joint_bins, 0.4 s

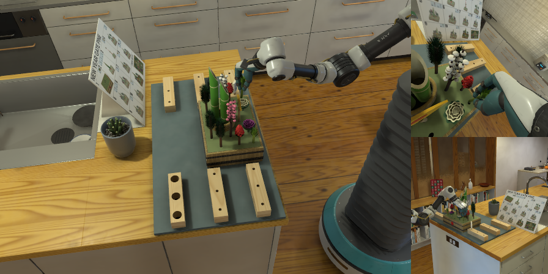R joints 43 19 73 -20 -101 70, 554 -473 156, 12 3 -99, 8 -100 -3, 0, tips 15 38 124, 24 52 125, 6 51 125, -10 43 56, -22 42 51. Torso joints 448. Base. Camera 1196 384 1054, -32 -59 -74, -85 53 -6

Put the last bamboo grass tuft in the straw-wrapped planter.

133 126 118 125 126 124 0 128 128 128 128 128 128 128 128 128 128 128 128 128 128 128 128 128 128 128
